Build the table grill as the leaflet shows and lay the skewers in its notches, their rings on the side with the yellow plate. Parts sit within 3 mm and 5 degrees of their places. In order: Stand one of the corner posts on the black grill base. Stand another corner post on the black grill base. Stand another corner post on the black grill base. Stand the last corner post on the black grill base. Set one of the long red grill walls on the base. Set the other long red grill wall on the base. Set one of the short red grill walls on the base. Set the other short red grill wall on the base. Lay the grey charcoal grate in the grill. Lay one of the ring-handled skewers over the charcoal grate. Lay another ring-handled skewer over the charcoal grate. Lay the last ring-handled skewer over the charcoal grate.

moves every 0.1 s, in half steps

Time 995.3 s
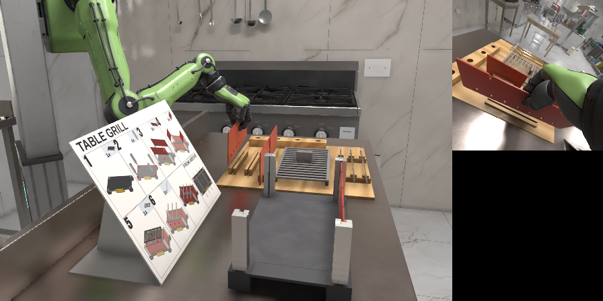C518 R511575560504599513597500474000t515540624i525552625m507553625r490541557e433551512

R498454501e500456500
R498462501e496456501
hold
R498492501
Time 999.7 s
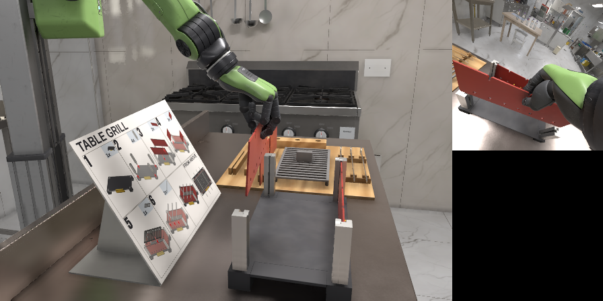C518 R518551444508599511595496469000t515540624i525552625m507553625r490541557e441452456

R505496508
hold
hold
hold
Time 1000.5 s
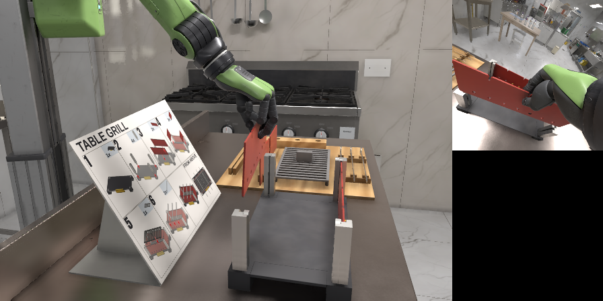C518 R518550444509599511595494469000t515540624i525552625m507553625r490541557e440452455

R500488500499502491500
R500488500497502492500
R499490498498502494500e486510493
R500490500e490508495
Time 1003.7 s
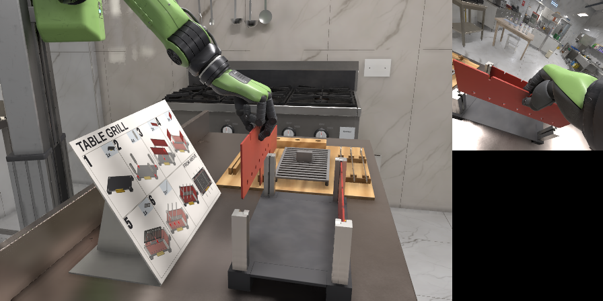C518 R518552444517598507593486466000t515540624i525552625m507553625r490541557e436456453

R499506503e500512500
R501506502e501512502
R501506502e501512502
R499506503e500512500
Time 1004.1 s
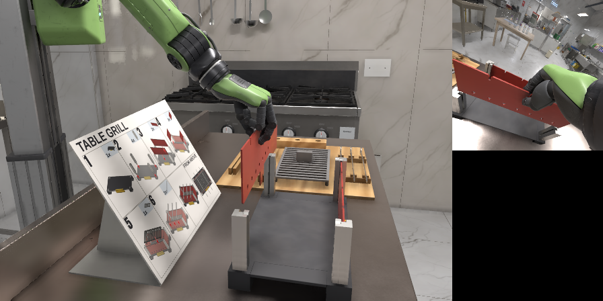C518 R518554444517598507593486466000t515540624i525552625m507553625r490541557e436458453

R498506501e500512500
R498506501e500512500
R500506500e501512502
R501506502e501512502
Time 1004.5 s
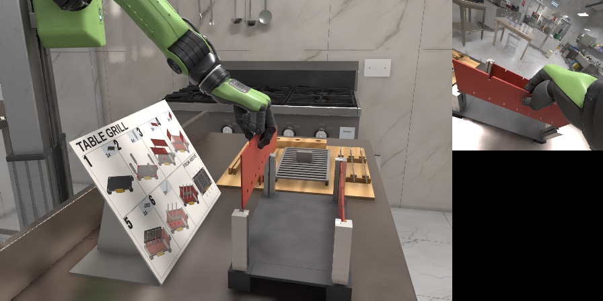C518 R518556444517598507593486466000t515540624i525552625m507553625r490541557e435460453

R501506502e501512502
R499506503e501512502
R499506503e500510500
R499504503e504512502
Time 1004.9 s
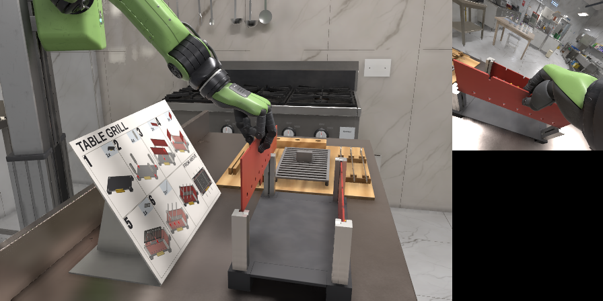C518 R518558444517598507593486466000t515540624i525552625m507553625r490541557e436462453

R500504500e504510502
R500502500e504510502
R499502503e504508502
R499500503e504508502
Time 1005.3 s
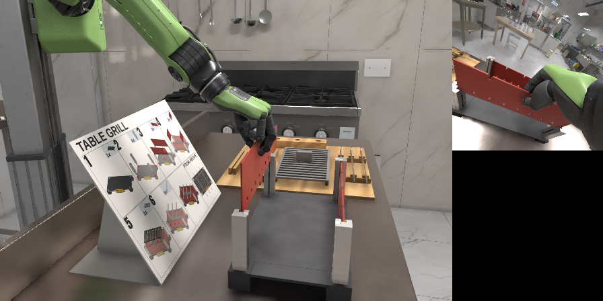C518 R518560444517598507593486465000t515540624i525552625m507553625r490541557e436464453

R499500503e504508502
Re503504501
R498498501
hold
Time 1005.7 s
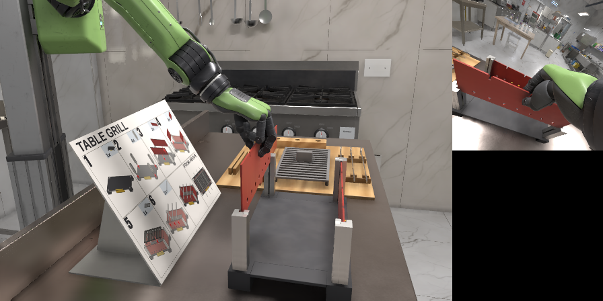C518 R518560444517598507593487465000t515540624i525552625m507553625r490541557e436464453

hold
R501496502
R501502502e500508500
R501514502e500520500
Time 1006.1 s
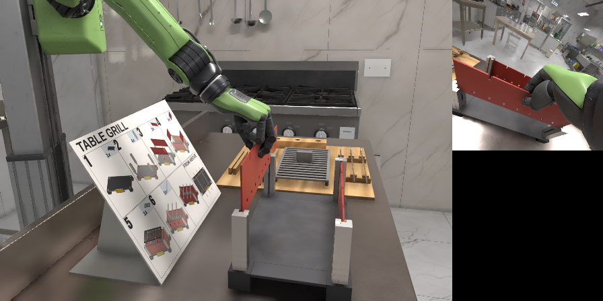C518 R518561444517598507593486466000t515540624i525552625m507553625r490541557e436465453

R501530502e501534502
R501542502e507540503
R500554500e512544507
R500550500e508544505
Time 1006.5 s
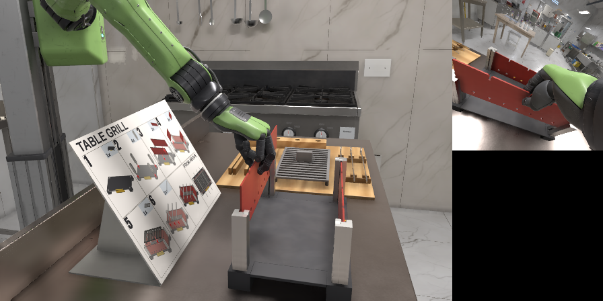C518 R518571444516599507593487465000t515540624i525552625m507553625r490541557e436473453

R501546502e505544504
R501544502e504544502
R501544502e504544502
R503538501e497544499
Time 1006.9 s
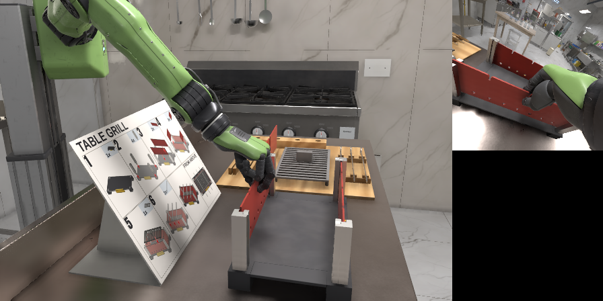C518 R518580444516598507593487465000t515540624i525552625m507553625r490541557e437483453

R503526501e492540495
Re497520499
hold
hold
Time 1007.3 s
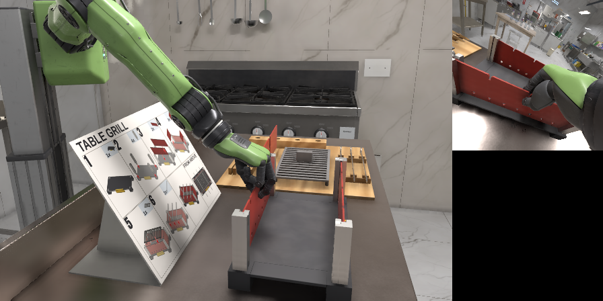C518 R518583444517598507593486466000t515540624i525552625m507553625r490541557e436488453

hold
hold
R498504501t503517493i497493497m499492496
Rt501505498i499498499m500498499
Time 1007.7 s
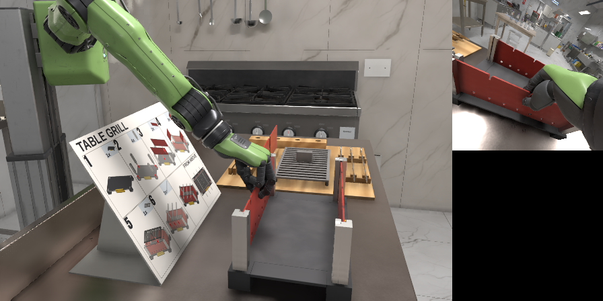C518 R518584444517598507593486465000t515540624i525552626m508554625r490541557e436488453

Rt500499500i500501500m500501500
Rt500498500i501502500m500502500
Rt500497500i500503500m500503500
Rt500496500i500506500m500505500
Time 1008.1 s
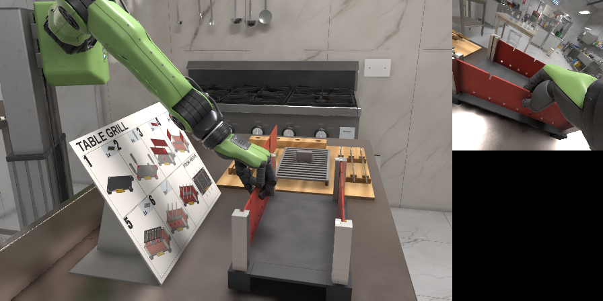C518 R518584444517598507593486466003t515537624i525555626m508557625r490541557e436488453

Rt500490500i500510500m499509500r500499504
Rt500493501i499509500r500499506
hold
Ri499502500r500500505
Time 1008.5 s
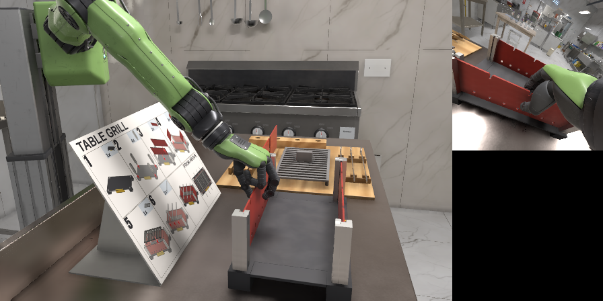C518 R518584444517598507593486466020t515529625i524565626m507565625r490540562e436488453

hold
Rr500500503
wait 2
R500498500
R500488500e503486501
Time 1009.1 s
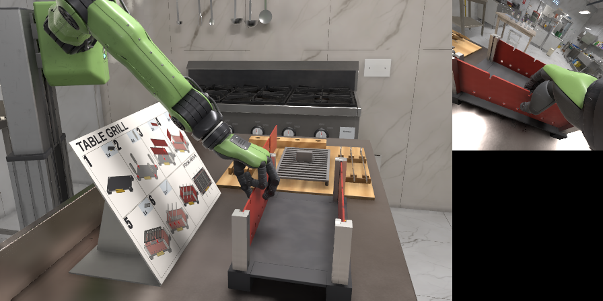C518 R518584444517598507593486466020t515529625i524565625m507565625r490540566e436488453

R500470500e503468501
R499456503e500458500
R498452504e497456499
R498458501e500456500
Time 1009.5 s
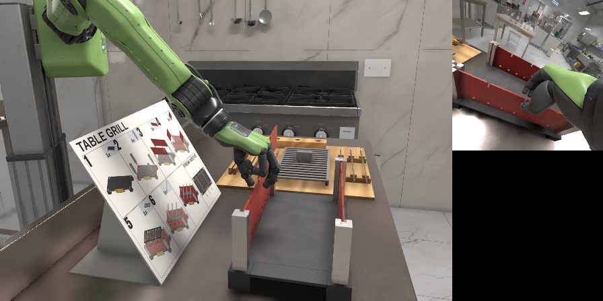C518 R518576445517598507593486466020t515529625i524565625m507565625r490540566e436481453

R499472498e503470501
R500490500e503488501
Re501498502
hold
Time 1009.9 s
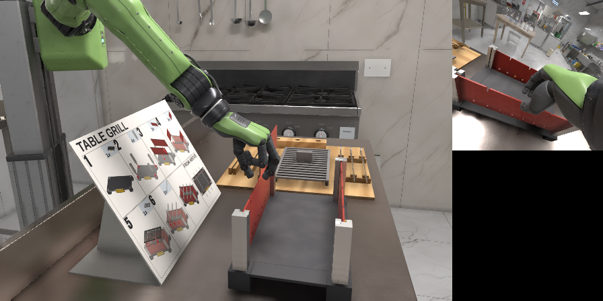C518 R518573444517598507593486465020t515529625i524565625m507565625r490540566e436477453

hold
hold
B500500501
B500500508
B500500519
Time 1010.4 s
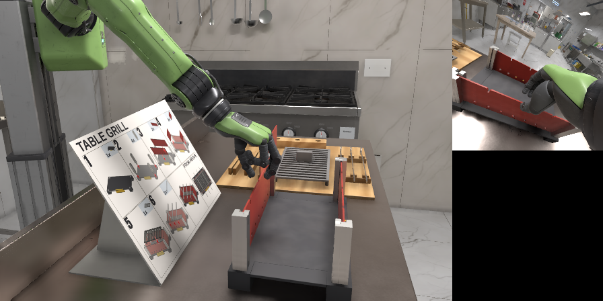C518 R519573445517598507593486466020t515529625i524565625m507565625r490540566e437477453

R501498502 B500500532
R502498503 B500500543
R503500505 B500500553
B500500561
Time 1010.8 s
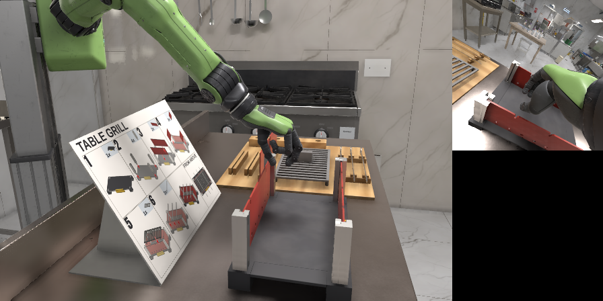C518 R535573467516598509597486479020t515529625i524565625m507565625r490540566e450477462

B500500568
R499498503 B500500574
R499498503500498500500 B500500579
B500500581
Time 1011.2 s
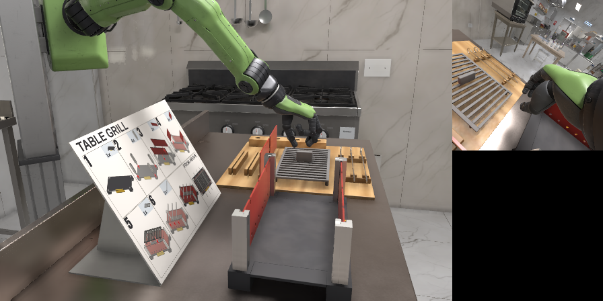C518 R553573504513598513599487502020t515529625i524565625m507565625r490540566e470477480

B500500582
B500500580
B500500577
B500500573
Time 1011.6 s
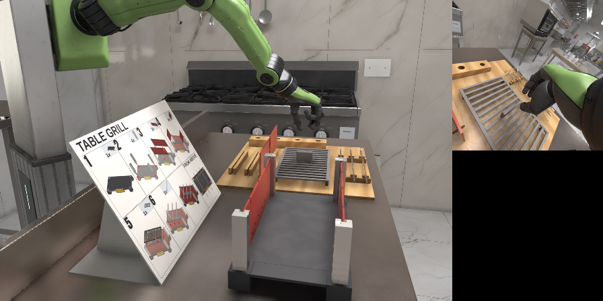C518 R562573547510598515596487524020t515529625i524565625m507565625r490540566e488477505

B500500567
B500500559
B500500550
R499500498 B500500540
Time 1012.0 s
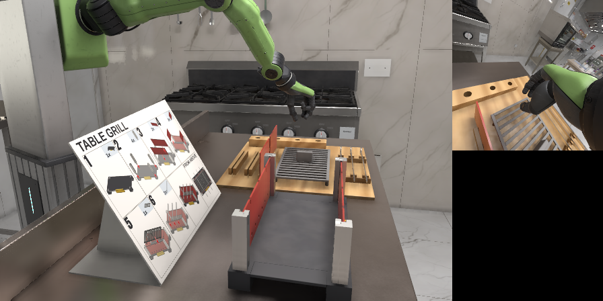C518 R563573579507598517591487540020t515529625i524565625m507565625r490540566e497477526

R501500497 B500500529
B500500517
R501500494500502500500
R499500496
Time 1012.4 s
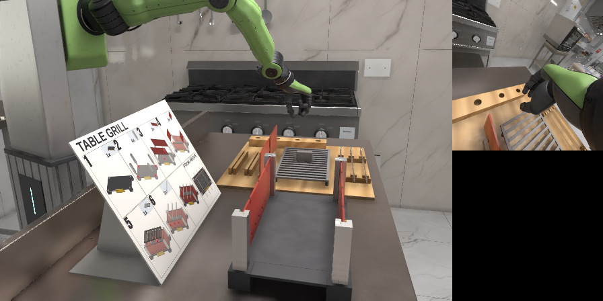C518 R563573586507598517589487543020t515529625i524565625m507565625r490540566e500477533

R499500498500500500500
hold
hold
R494494502494480499500t500503500i500499500m499499500
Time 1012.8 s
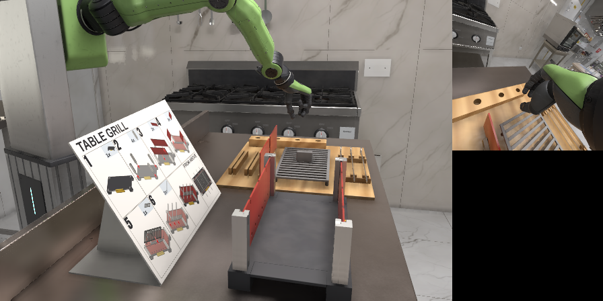C518 R563573586506598516589487545020t515529625i524565625m507565625r490540566e500477533

R490488499488460496500t500507498i499497499m499497499r500500499
R486484497486444493500t500502500i500497500m500497500r499500500
R481484496487434492500r500500501
R480482494488430489500r500500501
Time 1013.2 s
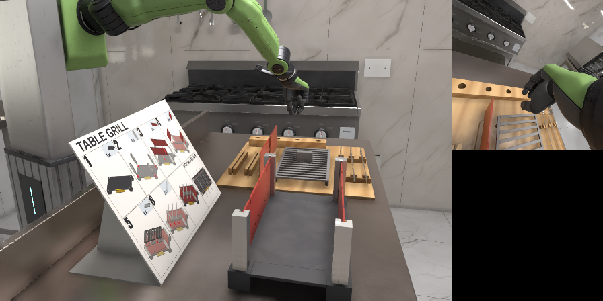C518 R559570585506599509561489578014t515532625i524562625m506562625r490540566e498478528

R480482494491430487500t500499500
R478484493493432486500
R475484490495432484500
R475484488496432483500
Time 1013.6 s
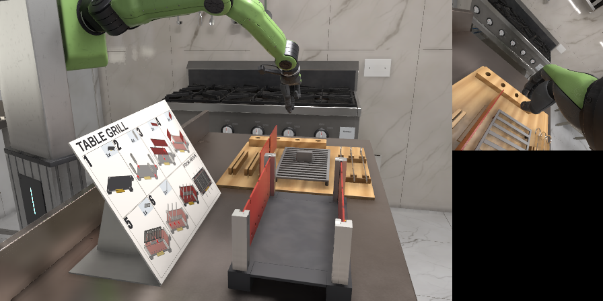C518 R555566583513599509515489598015t515532624i524562625m507562625r490540566e497479525

R474484486498432482500
R474484486500430481500
R473484484500430481500
R473484484502432482500
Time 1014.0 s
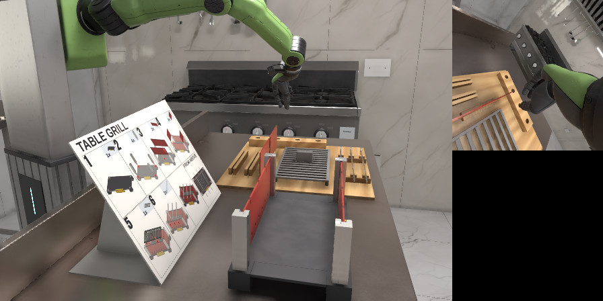C518 R550563580521596518464490593015t515532624i524562625m507562625r490540566e497479526

R472484482502432482500
R474484481505432482500
R475484483505432482500
R475486483508432483500
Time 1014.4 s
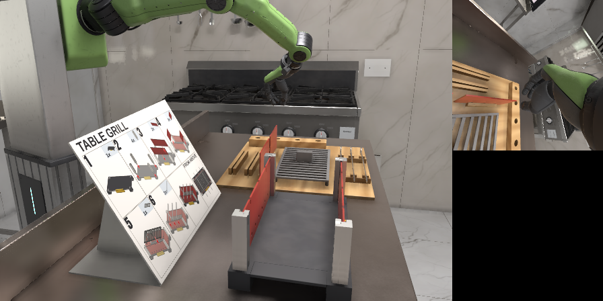C518 R545560577521592533423495564015t515532624i524562625m507562625r490540566e498478529

R477486484508432483500
R481486486508440487500
R486488490506450491500
R491494494504468495500
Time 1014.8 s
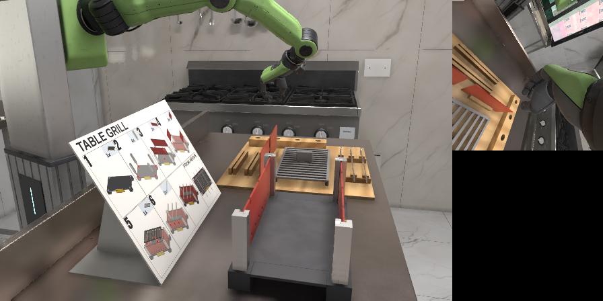C518 R541557575513588545404500528015t515532624i524562625m507562625r490540566e500477535

R496498498
R499500498500498500500
hold
hold
R499500503500500500500
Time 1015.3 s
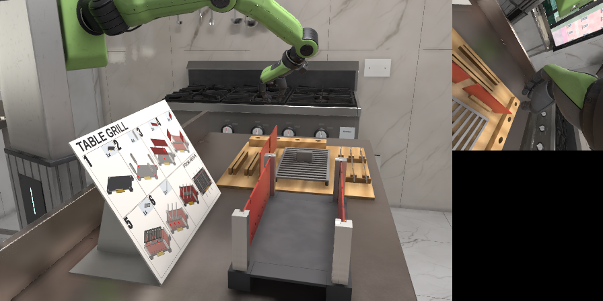C518 R541557574512588546403500526015t515532624i524562625m507562625r490540566e500477536

hold
R500506500e500506500
R500518500e500520500
R500534500e500536500
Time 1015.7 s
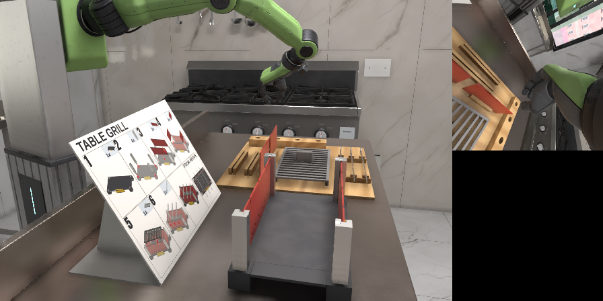C518 R541559575512588546403500526015t515532624i524562625m507562625r490540566e501478536

R501546502e500544500
R501556502e500548500
R500558500e500548500
R500554500e500548500
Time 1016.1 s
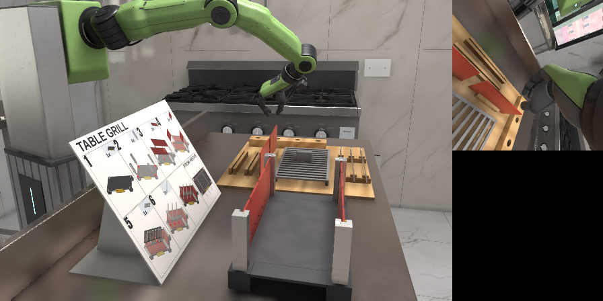C518 R541570575513588546403501526015t515532624i524562625m507562625r490540566e501488536

R500546500e500546500
R501544502e500546500
R503548501e500546500
R503546501e500546500
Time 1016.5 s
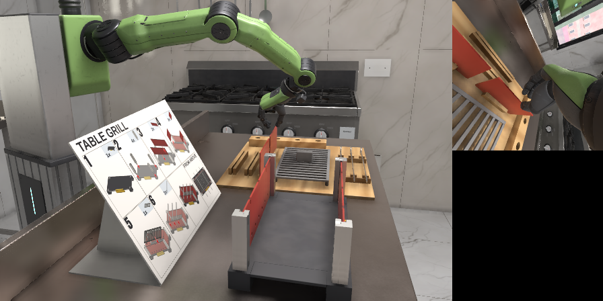C518 R541580575513588546403501526015t515532624i524562625m507562625r490540566e501498536

R501548502e500546500
R501544502e500544500
R500536500e500544500
R501522502e500530500
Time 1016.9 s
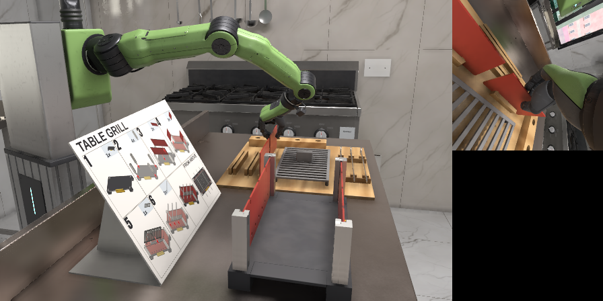C518 R541588575512588546403500526015t515532624i524562625m507562625r490540566e501508536

R501508502
hold
hold
hold
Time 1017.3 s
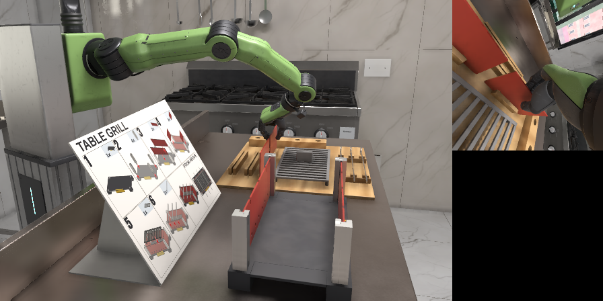C518 R541590575512588546403500526015t515532624i524562625m507562625r490540566e501510536

hold
Rt500505500i500495500m500495500
hold
Rt500505500i500494500m500495500
Rt500505500i500494500m500494500
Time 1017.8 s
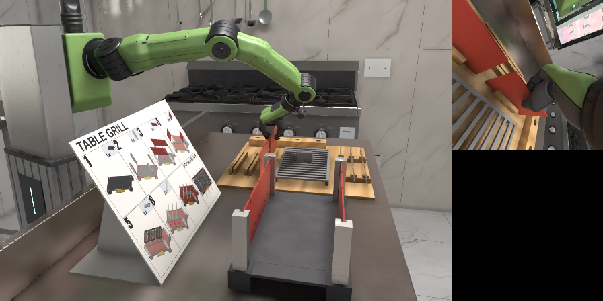C518 R541590575512588546403500526005t515536624i524557626m507557625r490540566e501510536

Rt500505500i500494500m500495500
Rt500505500m500495500
Rt501506497i499496498m499497498r500500499
Rt502514494i498493497m499494496r500500497
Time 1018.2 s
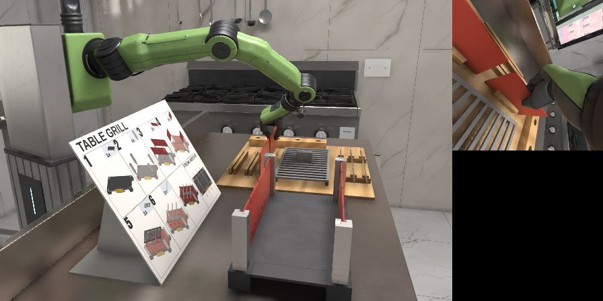C518 R541590575512588546403500526000t515538625i524553626m507553626r490540566e501510536

Rt503522490i497490495m499491494
Rr500500497
Rr500500497
Rt504520492i497490496
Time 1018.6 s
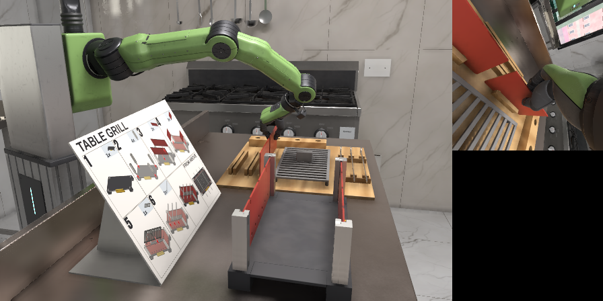C518 R541590575512588546403500526000t515540624i524552625m507553625r490540562e501510536

hold
hold
hold
Rt503520492m499491495
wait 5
R499496498
R499484498e500486500
R500468500e500468500
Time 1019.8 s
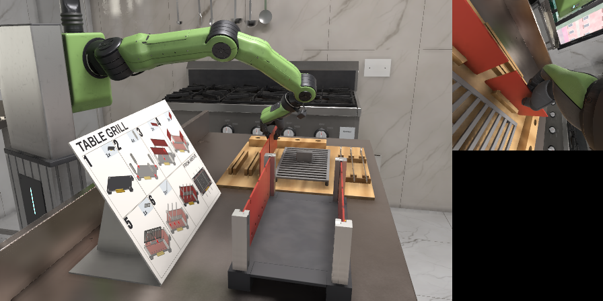C518 R541590575512588546403500526000t516540624i524553626m507553625r490540561e500509536

R498452501e500456500
R497442499e500452500
R497440499e500452500
R498448501e500452500
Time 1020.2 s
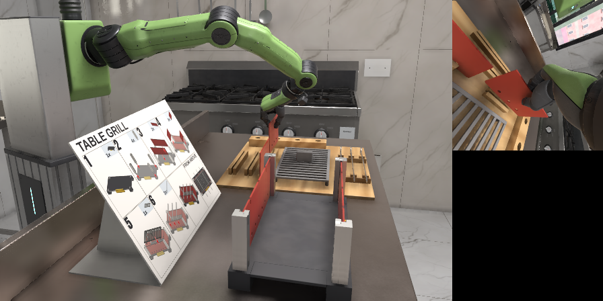C518 R541578575511588546403499525000t516540624i524553626m507553625r490540561e500499536

R498460501e500456500
R497474499e500468500
hold
hold
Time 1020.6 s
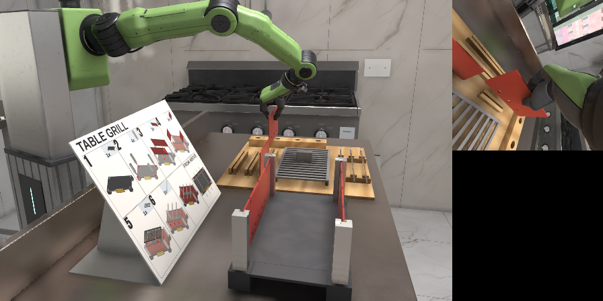C518 R540573575512588546403500526000t516540624i524553626m507553625r490540561e501492536

hold
hold
hold
R506490506499508498500
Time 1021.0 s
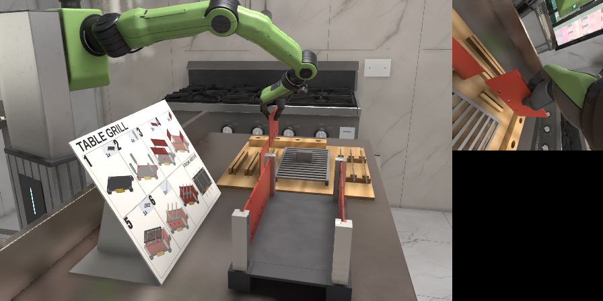C518 R541573574512588546403500526000t516540624i524553626m507553625r490540561e501493536

R517484511499520498500
R529474519500534500500
R540468524500544500500
R547462529500552500500
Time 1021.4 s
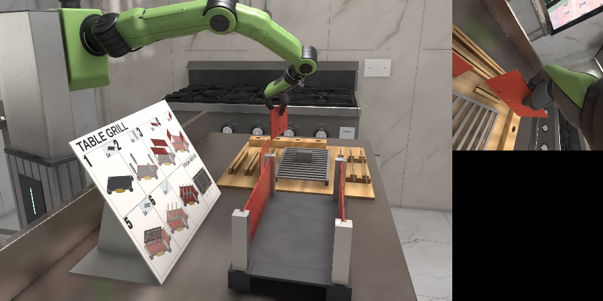C518 R547569578522588542411500546000t516540624i524553626m507553625r490540561e499491533

R553460530500556500500
R557458532500558500500
R558458531501558502500
R555460529503556501500
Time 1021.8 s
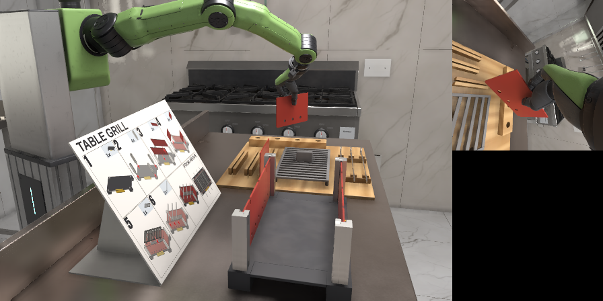C518 R559561584535589529437499578000t516540624i524553626m507553625r490540561e498488531

R551464527502550499500
R540470522502538499500
R527476516502528499500
R514488507502516499500
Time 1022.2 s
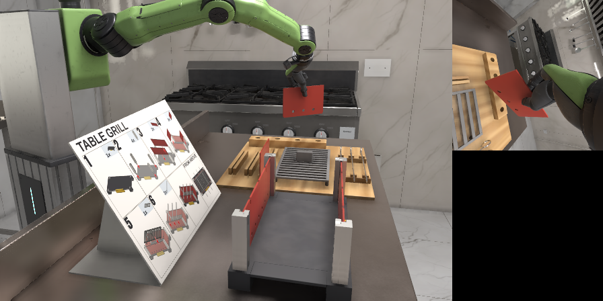C518 R567555588542589520461498592000t516540624i524553626m507553625r490540561e498485532

R507494503
hold
hold
hold
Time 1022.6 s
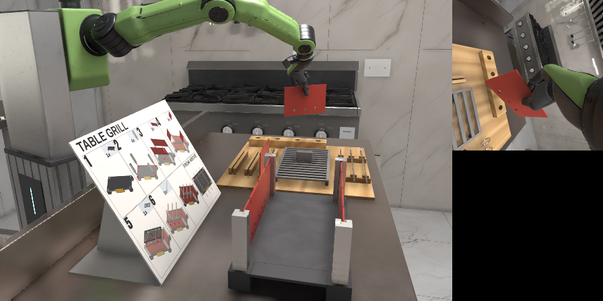C518 R569554588543588518465498594000t516540624i524553626m507553625r490540561e498484533

hold
hold
R498496501
hold
hold
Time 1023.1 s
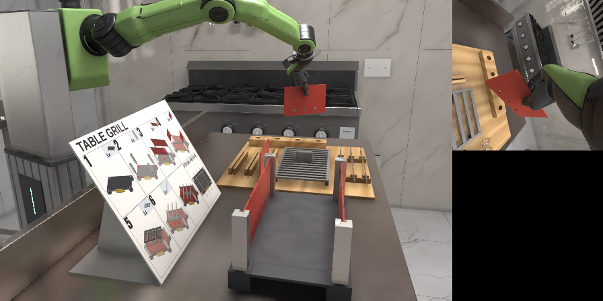C518 R569554588543588518465498594000t516540624i524553626m507553625r490540561e498484533

R498498501 B500500497
B500500488
B500500473
B500500459
